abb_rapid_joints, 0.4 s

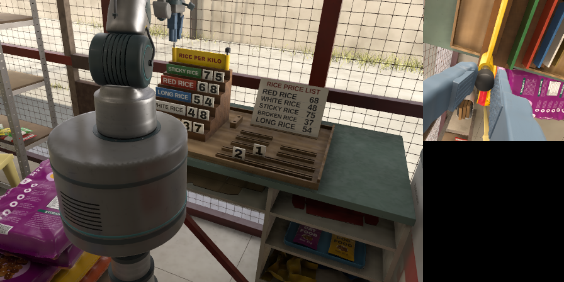R joints -19 39 72 1 69 -72, 645 214 326, -2 1 -100, -100 -1 2, 20. Torso joints 261. Base. Camera -620 -513 594, 82 35 -45, 41 -91 5
MoveAbsJ [-18.8,39.1,72.4,1.0,69.1,-72.1], vmax, fine, tool0;
g_MoveTo 19.7;
Set_torso [261.2];
Set_base [0.0,0.0,0.0];

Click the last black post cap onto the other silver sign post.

MoveAbsJ [-18.9,39.5,73.2,1.0,67.9,-72.1], vmax, fine, tool0;
g_MoveTo 9.8;
Set_base [0.1,0.1,0.0];
